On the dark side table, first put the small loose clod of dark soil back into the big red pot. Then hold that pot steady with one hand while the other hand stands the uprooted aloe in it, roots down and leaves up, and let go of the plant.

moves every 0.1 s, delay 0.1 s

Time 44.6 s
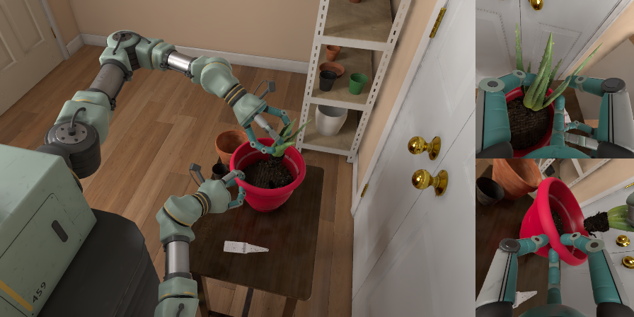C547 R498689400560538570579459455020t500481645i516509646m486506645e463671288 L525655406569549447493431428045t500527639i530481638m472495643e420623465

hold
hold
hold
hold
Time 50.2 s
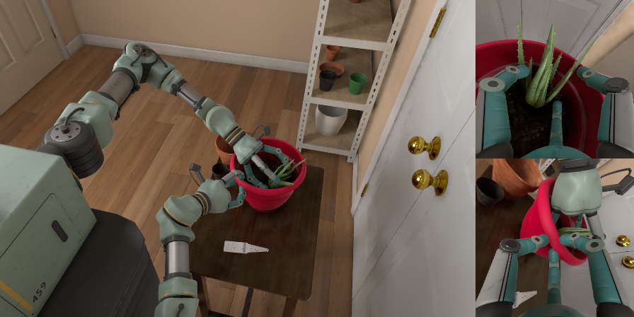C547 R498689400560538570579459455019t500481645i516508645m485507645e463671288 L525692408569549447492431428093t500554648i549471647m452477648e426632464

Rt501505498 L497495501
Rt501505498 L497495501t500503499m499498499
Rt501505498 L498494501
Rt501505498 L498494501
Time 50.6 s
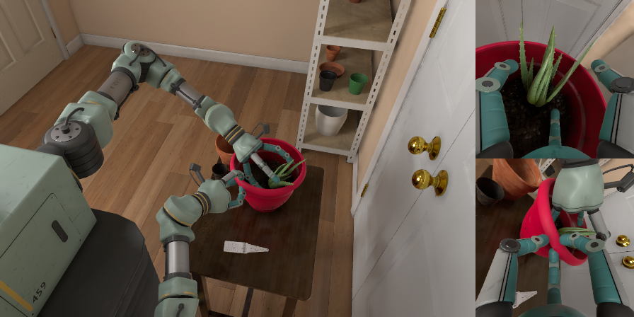C547 R498689400560538570579459455019t500481645i516508645m485506645e463671288 L524691408569549447492431428125t500571647i561464647m439465647e425632465

Rt501505498 L498494501
Rt501505498 L498495501
Rt501505498 L498495500
Rt501505498 L497495500
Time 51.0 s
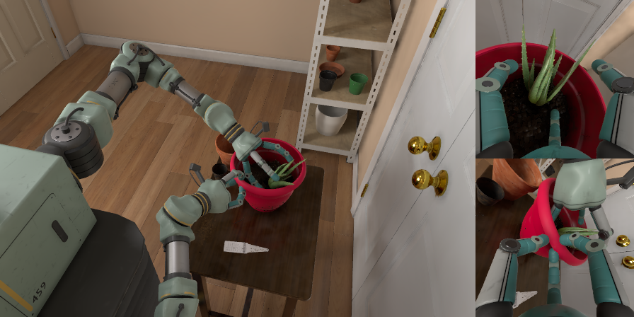C547 R498689400560538570579459455019t500481645i516508645m485506645e463671288 L524690409569549447492431428126t500571647i561464647m438465647e424631465

Rt501505498 L497495500
Rt501505498 L497495501
Rt501505498 L498495501
Rt501505498m515502494 L498495501
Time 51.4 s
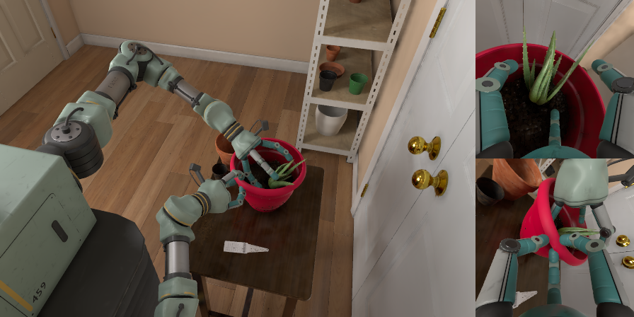C547 R498689400560538570579459455019t500481645i516508645m485506645e463671288 L524689410569549447492431428126t500571647i561464647m438465647e423631465

Rt501505498 L498494501
Rt501505498i485491492 L497493500
Rt501505498 L496491500
Rt501505498 L495487500
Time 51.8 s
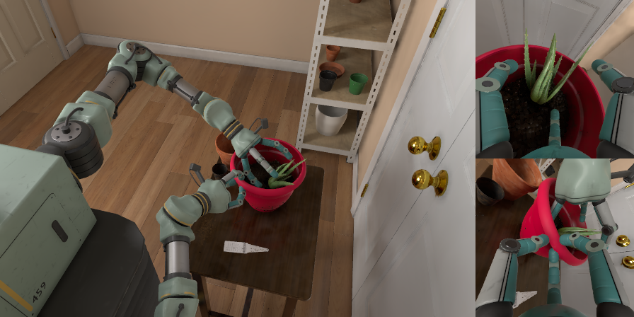C547 R498689400560538570579459455019t500481645i516508645m486506645e463671288 L523688410569549447492431428126t500571647i561464647m438465647e422631465

Rt501505498 L494482500
Rt501505498 L493477500
Rt501505498 L492474500
Rt501505498 L491473500
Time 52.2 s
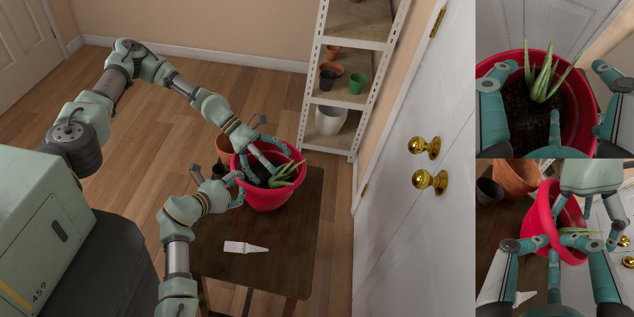C547 R498689400560538570579459455019t500481645i516509645m486507645e463671288 L522684411569549447492431428126t500571647i561464647m438465647e420629465

Rt501505498 L491472500
Rt501505498 L490470500e484495501
Rt501505498 L488466501
Rt501505498m515502493 L487460503
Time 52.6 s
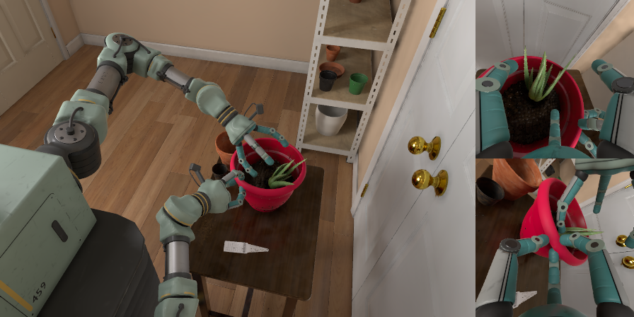C547 R498689400560538570579459455019t500481645i516509645m486507645e463671288 L519675411569549447492432428126t500571647i561464647m438465647e415625465

Rt501505498 L487456506
Rt501505498 L489462506
Rt501505498 L492471504
Rt501505498 L495484501
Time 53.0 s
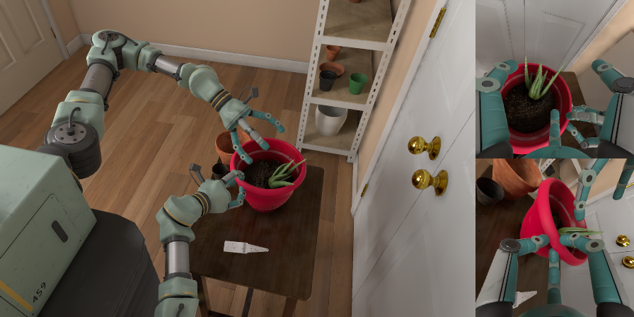C547 R498689400560538570579459455019t500481645i516509645m486506645e463671288 L516664413569549447492432427126t500571647i561464647m438465647e408623465

Rt501505498
Rt501505498 L498497499
Rt501505498
Rt501505498
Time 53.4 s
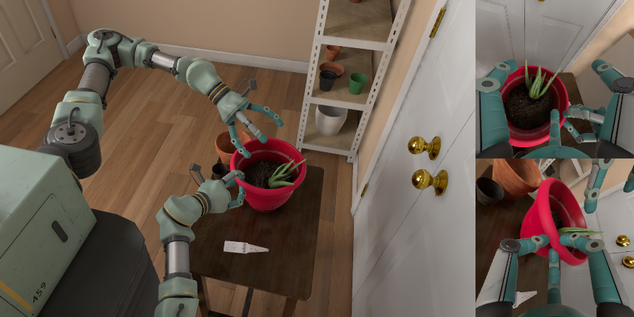C547 R498689400560538571579459455019t500481645i516509645m486506645e463671288 L514659414569549447492431428126t500571647i561464647m438465647e407622465

Rt501505498
Rt501505498 L499498499
Rt501505498
Rt501505498
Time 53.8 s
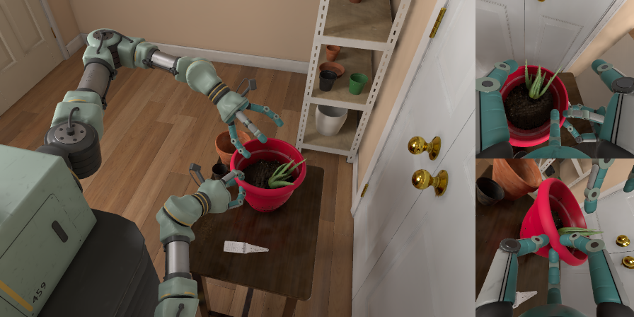C547 R498689400560538571579459455019t500481645i516509645m486506645e463671288 L514659414569549446492431428126t500571647i561464647m438465647e406622465

Rt501505498
Rt501503499i491495496m508499497
Rt500501500i498499500m502500500
Rt500499500i501501500m499501500
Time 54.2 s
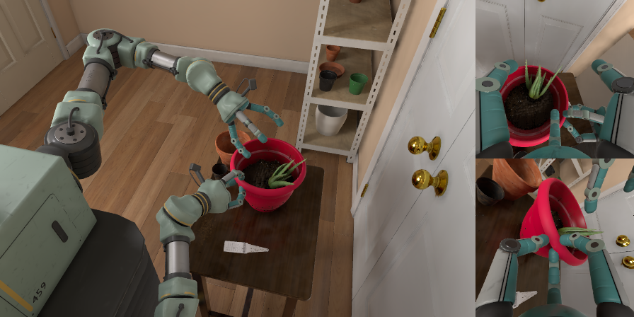C547 R498689400560538571579459455019t500481645i516509645m486506645e463671288 L514659414569549447492431428126t500571647i561464647m438465647e407622465

Rt500498500i502501500m498502500
Rt500496500i503502500m497503500
Rt500493500i506503500m493506500
Rt500482501i514508501m484512500
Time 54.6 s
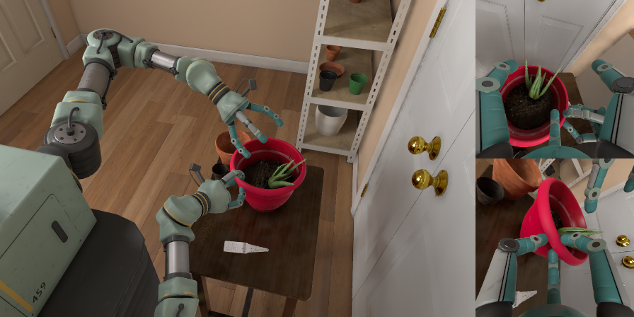C547 R498689400560538570579459455024t500478645i518510645m482507646e463671288 L514659414569549447492431428126t500571647i561464647m438465647e407622465

Rm484512500
Rt500491501m490507500
hold
hold
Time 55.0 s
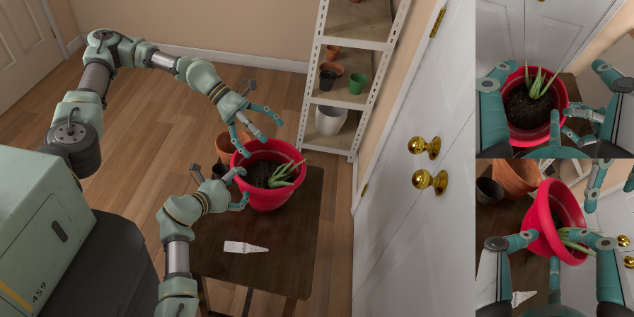C547 R498689400560538570579459455055t500463646i529517646m469518646e463671288 L514659414569549447492431428126t500571647i561464647m438465647e407622465

Rm501500500
hold
hold
hold
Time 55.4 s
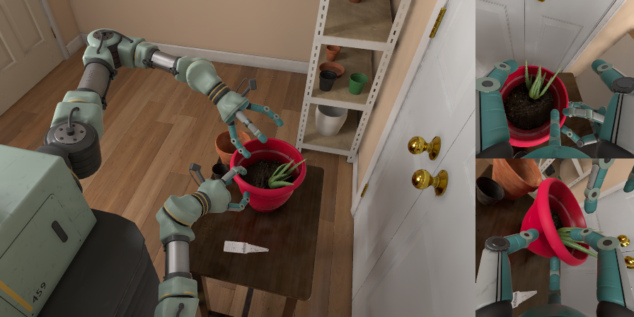C547 R498689400560538570579459455058t500463646i532518646m468519646e463671288 L514659414569549447492431428126t500571647i561464647m438465647e407622465

hold
hold
hold
hold
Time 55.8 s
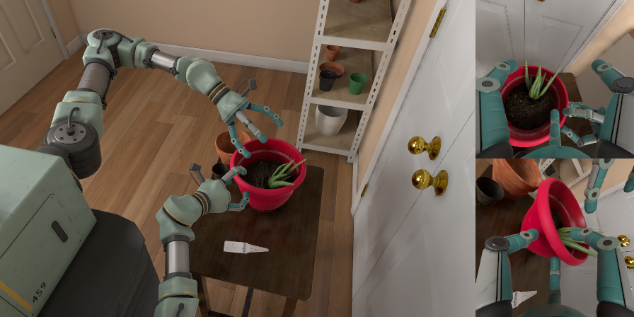C547 R498689400560538570579459455058t500463646i532518646m468519646e463671288 L514659414569549447492431428126t500571647i561464647m438465647e407622465

hold
R498498498
R497497497
R494495493
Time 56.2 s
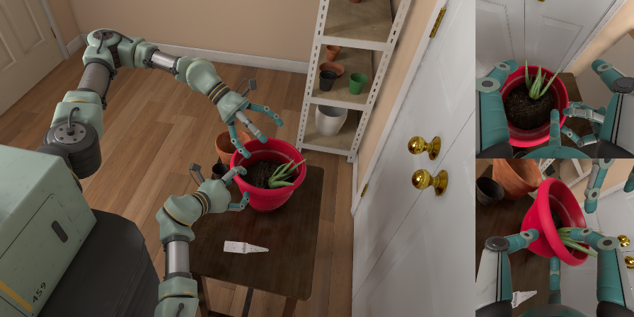C547 R498689400560538570579459455058t500463646i532518646m468519646e463671288 L514659414569549447492431428126t500571647i561464647m438465647e407622465

R490493489
R486490484
R482487479e501503484
R478483474e502502480
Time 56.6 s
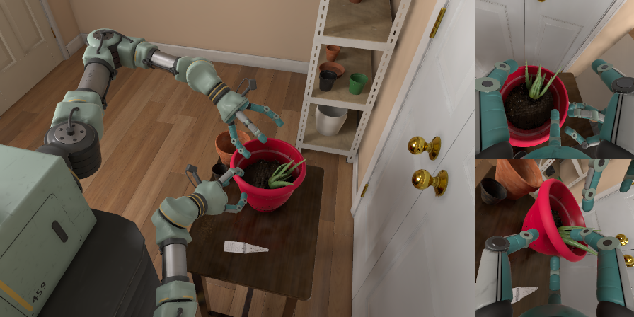C547 R496687397560538570579459455058t500463646i532518646m468519646e463672285 L514659414569549446492431428126t500571647i561464647m438465647e407622465

R473477469e502502477
R470473466e502501477
R470472466e501502480
R474475470e497508485
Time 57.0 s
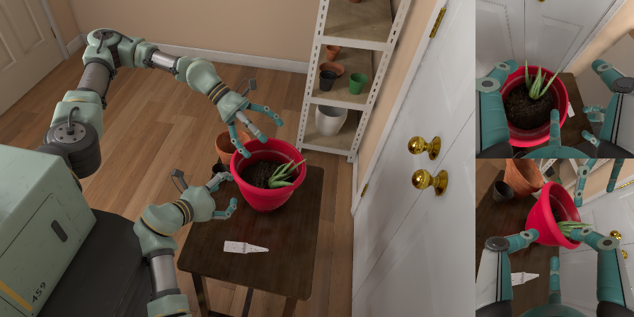C547 R488681388560538570579459455058t500463646i532518646m468519646e464672278 L514659414569549446492431428126t500571647i561464647m438465647e407622465

R480481477e494512491
R487488485e493513496
R493493492e496508499
hold
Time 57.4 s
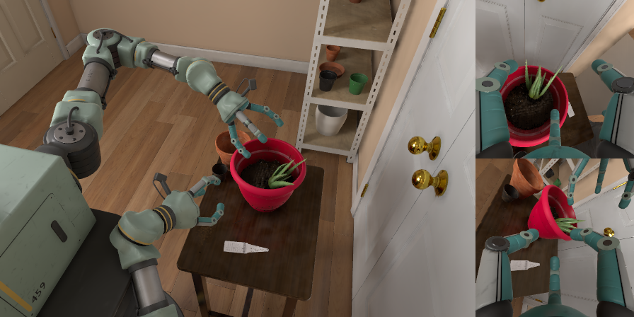C547 R481675379560538570579459455058t500463646i532518646m468519646e462675274 L514659414569549447492431428126t500571647i561464647m438465647e407622465

hold
hold
hold
hold
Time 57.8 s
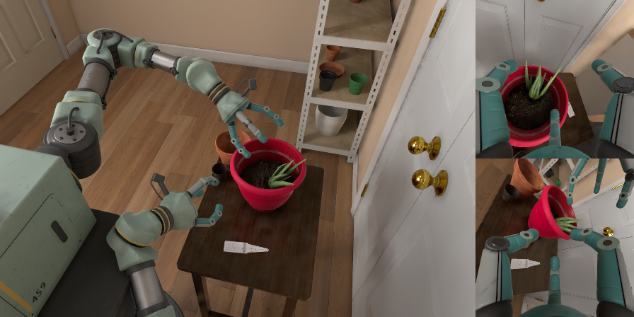C547 R480674378560538570579459455058t500463646i532518646m468519646e462677274 L514659414569549446492431428126t500571647i561464647m438465647e407622465

hold
hold
hold
hold
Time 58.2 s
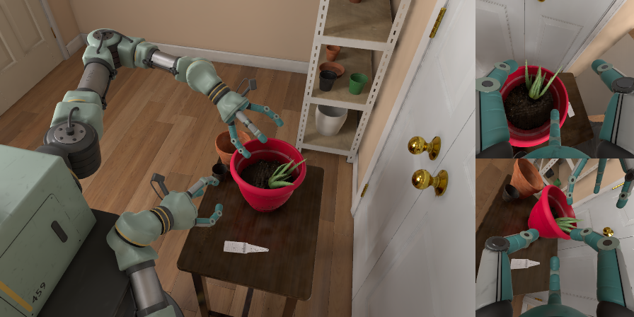C547 R480674378560538570579459455058t500463646i532518646m468519646e462677274 L514659414569549447492431428126t500571647i561464647m438465647e407622465

hold
hold
hold
hold
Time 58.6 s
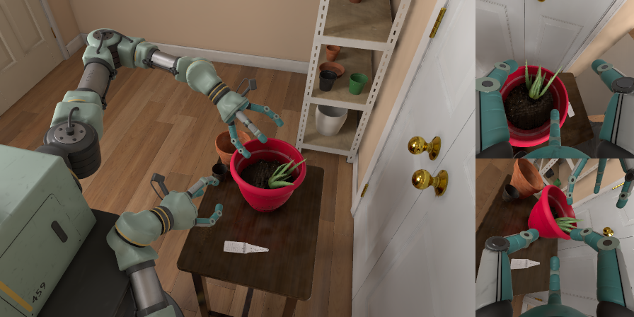C547 R480674378560538570579459455058t500463646i532518646m468519646e462677274 L514659414569549447492431428126t500571647i561464647m438465647e407622465

hold
hold
hold
hold
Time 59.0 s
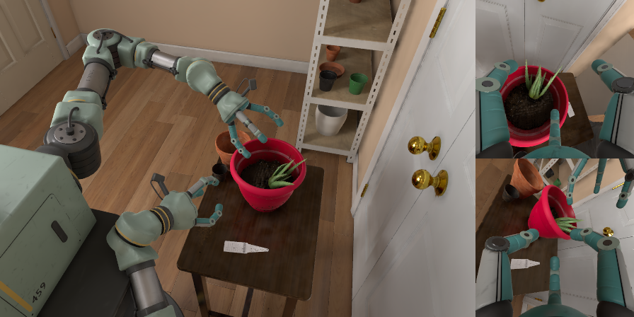C547 R480674378560538570579459455058t500463646i532518646m468519646e462676274 L514659414569549447492431428126t500571647i561464647m438465647e407622465

hold
hold
hold
hold
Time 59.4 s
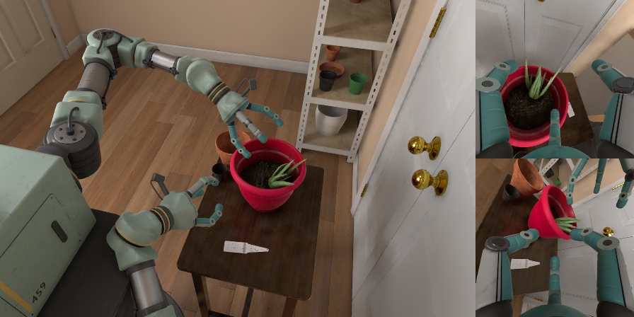C547 R480674378560538570579459455058t500463646i532518646m468519646e462676274 L514659414569549447492431428126t500571647i561464647m438465647e407622465

done
